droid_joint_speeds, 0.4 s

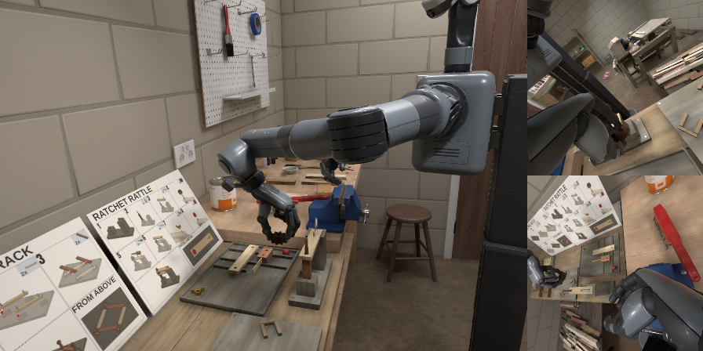R joints 47 65 -63 116 -70 46 -114, 367 31 210, -60 74 -29, 64 23 -73, 23, tips 17 27 123, 25 67 125, 6 67 124, -14 67 121. L joints 29 88 -38 109 114 -104 -129, 382 398 142, 0 1 -100, 93 36 1, 22, tips 16 -26 123, 25 -64 125, 6 -66 124, -14 -42 56. Torso joints 766. Base. Camera -35 1103 538, 52 -81 -28, -85 -53 -5

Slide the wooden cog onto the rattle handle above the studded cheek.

[0.00, -0.01, 0.00, -0.01, 0.00, 0.00, 0.00, 0.75, 0.000, 0.000, 0.000, 0.000, 0.000, 0.000, 0.000, 0.000, 0.000, 0.000, 0.000, 0.000, -0.19, 0.37, 0.11, 0.61, 0.15, 0.18, -0.03, 0.92, 0.000, 0.004, 0.001, 0.000, 0.000, 0.000, 0.000, 0.000, 0.000, 0.000, 0.000, 0.000, 0.000, 0.000, 0.000, 0.000]
